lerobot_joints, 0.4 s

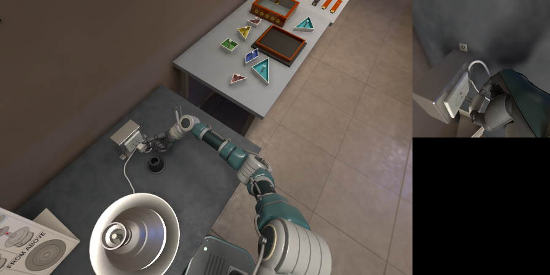R joints 8 42 6 67 93 -63 100, 566 -395 102, 72 69 2, 5 -3 -100, 21, tips 16 22 124, 15 72 125, 6 45 62, -10 42 56, -22 42 51. Torso joints 716. Base. Camera 249 -122 898, 10 -46 -88, -93 -36 8
{"j1.pos": 7.9, "j2.pos": 42.1, "j3.pos": 5.9, "j4.pos": 67.3, "j5.pos": 92.6, "j6.pos": -63.3, "j7.pos": 99.6, "grip.pos": 22, "thumb_x.pos": 16.1, "thumb_y.pos": 22.1, "thumb_z.pos": 123.9, "index_x.pos": 15.0, "index_y.pos": 71.8, "index_z.pos": 125.2, "middle_x.pos": 6.5, "middle_y.pos": 45.2, "middle_z.pos": 62.4, "ring_x.pos": -10.4, "ring_y.pos": 42.0, "ring_z.pos": 56.2, "little_x.pos": -21.9, "little_y.pos": 41.8, "little_z.pos": 50.8, "t1.pos": 716.4, "forward.pos": 0.0, "left.pos": 0.0, "turn_left.pos": 0.0}

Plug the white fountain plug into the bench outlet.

{"j1.pos": 9.3, "j2.pos": 40.4, "j3.pos": 6.2, "j4.pos": 64.7, "j5.pos": 92.2, "j6.pos": -60.9, "j7.pos": 94.4, "grip.pos": 6, "thumb_x.pos": 16.8, "thumb_y.pos": 37.8, "thumb_z.pos": 120.0, "index_x.pos": 17.1, "index_y.pos": 56.0, "index_z.pos": 121.4, "middle_x.pos": 6.5, "middle_y.pos": 44.4, "middle_z.pos": 63.1, "ring_x.pos": -10.5, "ring_y.pos": 41.9, "ring_z.pos": 56.6, "little_x.pos": -21.3, "little_y.pos": 41.3, "little_z.pos": 50.7, "t1.pos": 716.5, "forward.pos": 0.0, "left.pos": 0.0, "turn_left.pos": 0.0}
